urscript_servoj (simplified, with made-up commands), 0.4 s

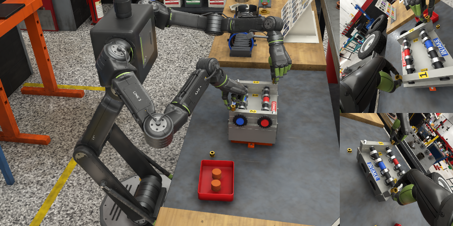R joints 56 44 -57 123 51 -80 36, 448 -108 169, 0 -1 -100, 86 51 -1, 3, tips 15 34 124, 16 61 125, 7 44 65, -10 41 57, -21 41 52. L joints 68 25 -54 66 83 -75 -39, 599 109 169, 0 0 -100, -35 94 0, 3, tips 16 -34 124, 16 -60 125, 7 -44 67, -9 -40 59, -21 -40 54. Torso joints 463. Base. Camera 560 -1371 1026, -23 79 -57, 97 22 -7
right: servoj([0.9797, 0.7639, -0.9925, 2.1399, 0.8930, -1.3889, 0.6350])
right: rq_move(246)
right: set_thumb([0.015, 0.034, 0.124])
right: set_index([0.016, 0.061, 0.125])
right: set_middle([0.007, 0.044, 0.065])
right: set_ring([-0.010, 0.041, 0.057])
right: set_little([-0.021, 0.041, 0.052])
left: servoj([1.1918, 0.4446, -0.9386, 1.1510, 1.4540, -1.3125, -0.6854])
left: rq_move(247)
left: set_thumb([0.016, -0.034, 0.124])
left: set_index([0.016, -0.060, 0.125])
left: set_middle([0.007, -0.044, 0.067])
left: set_ring([-0.009, -0.040, 0.059])
left: set_little([-0.021, -0.040, 0.054])
set_torso([0.463])
set_base([0.000, 0.000, 0.0000])

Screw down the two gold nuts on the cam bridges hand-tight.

right: servoj([0.9814, 0.5952, -1.0351, 2.1744, 0.5975, -1.7996, 1.1984])
right: rq_move(248)
right: set_index([0.016, 0.062, 0.125])
right: set_middle([0.007, 0.043, 0.065])
right: set_ring([-0.010, 0.041, 0.058])
left: servoj([1.3483, 0.2105, -0.9389, 0.5822, 1.6099, -1.6354, -1.4692])
left: rq_move(251)
left: set_thumb([0.016, -0.033, 0.124])
left: set_index([0.015, -0.061, 0.124])
left: set_little([-0.021, -0.040, 0.053])
set_base([0.000, 0.000, 0.0001])
